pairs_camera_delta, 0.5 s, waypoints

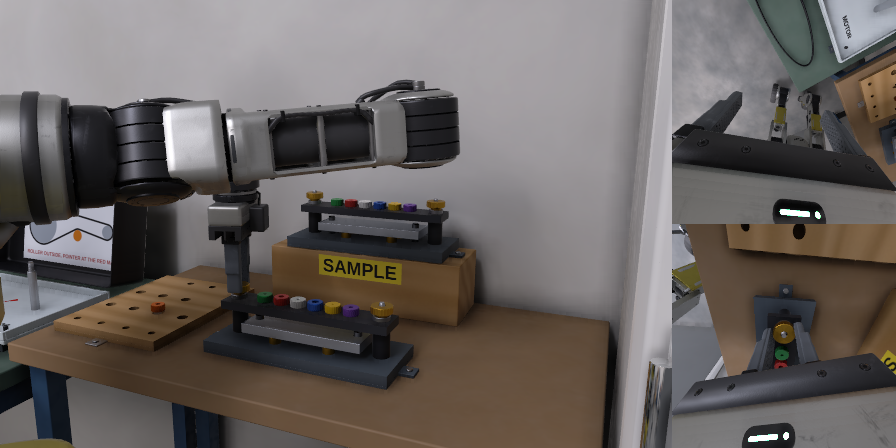R -143 83 897, 0 98 21, 13 -21 97, 29. L -671 -62 796, 0 98 21, 93 -8 35, 110. Base. Camera 347, 0 -98 -21

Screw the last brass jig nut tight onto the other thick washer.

R: position x=+0 y=+0 z=+0 rotation rx=+0.2 ry=+64.0 rz=+13.6 grip=-29 | L: position x=+0 y=+0 z=+0 | base forward=+0 left=+0 turn_left=+0.0
